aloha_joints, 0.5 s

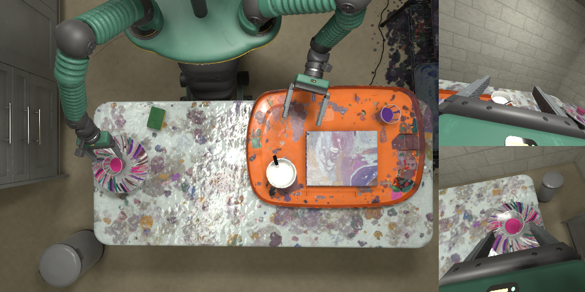R joints 23 32 -7 114 67 21 86, 541 -380 227, 50 4 -87, 8 -100 0, 90. L joints 73 40 8 145 99 82 -1, 414 347 330, 96 -25 -7, -25 -97 7, 110. Torso joints 683. Base. Camera 512 110 1483, -1 -4 -100, 1 100 -4
[1.275, 0.689, 0.136, 2.527, 1.726, 1.427, -0.017, 1.00, 0.405, 0.557, -0.121, 1.982, 1.174, 0.366, 1.501, 0.82, 0.683, 0.000, 0.000, 0.000]

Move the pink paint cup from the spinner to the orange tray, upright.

[1.273, 0.690, 0.137, 2.527, 1.728, 1.425, -0.017, 1.00, 0.440, 0.695, -0.049, 1.891, 1.262, 0.320, 1.412, 0.82, 0.683, 0.000, 0.000, 0.000]
